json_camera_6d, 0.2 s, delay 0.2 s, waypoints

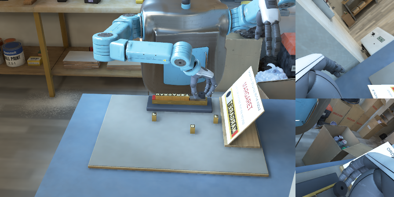R 205 -18 1413, 2 84 54, 89 -26 38, 34, tips 15 22 124, 24 71 125, 6 72 125. L 351 -165 1124, 3 85 53, -9 -53 84, 96, tips 15 12 123, 21 -106 124, 4 -106 125. Camera 816, -3 -85 -53
{"right": {"position": [0.205, -0.018, 1.413], "rotation": [-0.459, -0.467, 0.755, 0.888, -0.264, 0.377], "gripper": 0.034, "thumb": [0.015, 0.022, 0.124], "index": [0.024, 0.071, 0.125], "middle": [0.006, 0.072, 0.125]}, "left": {"position": [0.351, -0.165, 1.124], "rotation": [-0.996, 0.068, -0.059, -0.087, -0.530, 0.843], "gripper": 0.096, "thumb": [0.015, 0.012, 0.123], "index": [0.021, -0.106, 0.124], "middle": [0.004, -0.106, 0.125]}}

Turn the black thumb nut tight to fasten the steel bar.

{"right": {"position": [0.207, -0.018, 1.413], "rotation": [-0.980, -0.079, 0.183, 0.197, -0.526, 0.827], "gripper": 0.034, "thumb": [0.015, 0.022, 0.124], "index": [0.024, 0.071, 0.125], "middle": [0.006, 0.073, 0.125]}, "left": {"position": [0.351, -0.166, 1.124], "rotation": [-0.996, 0.068, -0.059, -0.086, -0.530, 0.844], "gripper": 0.096, "thumb": [0.015, 0.012, 0.123], "index": [0.021, -0.106, 0.124], "middle": [0.004, -0.106, 0.125]}}
